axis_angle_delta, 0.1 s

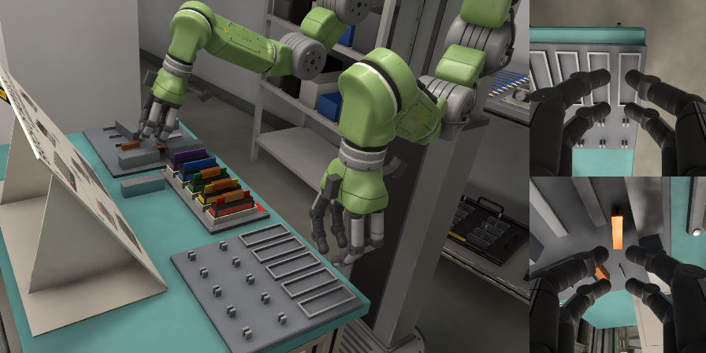R 536 -205 56, 34 -9 -94, 27 96 0, 15, tips 18 -16 147, 18 15 147, -18 15 146, -18 -15 147. L 453 327 96, 0 0 -100, 2 100 0, 13, tips 19 14 146, 18 -15 146, -18 -15 146, -18 15 146. Base. Camera 890 718 542, -51 -70 -51, -84 54 10

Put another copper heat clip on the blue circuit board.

right position: 0.0 0.1 -0.1; rotation: -0.56 -0.68 -0.47 0.3; gripper: 1.4; index: 0.0 0.0 -0.1; middle: 0.0 0.0 -0.1; ring: 0.0 0.0 0.0
left position: 0.0 0.0 0.0; gripper: 1.3; thumb: 0.0 0.0 0.0; index: 0.0 0.0 0.0; middle: 0.0 -0.1 0.0; ring: 0.0 0.0 0.0
base: 0.0 0.0 0.0
